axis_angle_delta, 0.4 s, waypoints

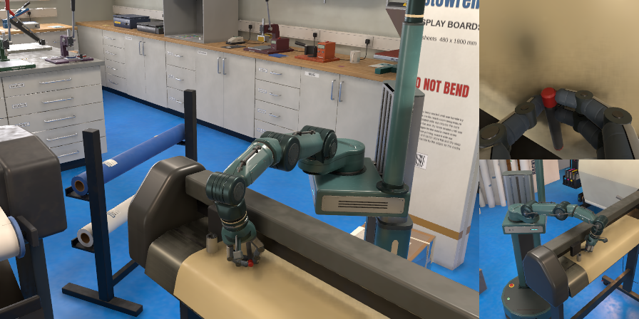R 339 445 13, -20 -28 -94, 97 5 -22, 8, tips 0 -20 124, 10 3 118, -10 2 119. Camera 305 1496 662, 5 -94 -35, -100 -6 1

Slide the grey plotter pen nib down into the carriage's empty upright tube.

position: 0.8 3.0 0.9; rotation: 0.28 -0.68 0.68 13.8; gripper: 0.0; thumb: 0.0 1.0 -0.2; index: 0.0 -0.1 0.0; middle: 0.0 -0.9 -0.5
